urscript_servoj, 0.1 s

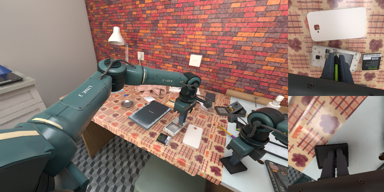R joints 83 23 -89 81 -97 86 4, 518 -78 17, 2 2 -100, 82 -57 0, 6. L joints 100 24 -110 70 -76 78 -61, 567 150 59, 1 0 -100, -97 24 -1, 11. Torso joints 253. Base. Head 35 30. Camera 103 52 455, 71 49 -51, 57 -82 0
servoj([1.4411, 0.3935, -1.5497, 1.4188, -1.6901, 1.4932, 0.0669]) # right
rq_move(242) # right
servoj([1.7422, 0.4232, -1.9119, 1.2280, -1.3322, 1.3639, -1.0600]) # left
rq_move(230) # left
set_torso([0.253])
set_base([0.000, 0.000, 0.0000])
set_head([0.6108, 0.5317])

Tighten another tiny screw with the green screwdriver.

servoj([1.4386, 0.3927, -1.5515, 1.4164, -1.6920, 1.4908, 0.0656]) # right
rq_move(237) # right
servoj([1.7141, 0.4239, -1.8758, 1.2209, -1.3630, 1.3851, -1.5707]) # left
rq_move(255) # left
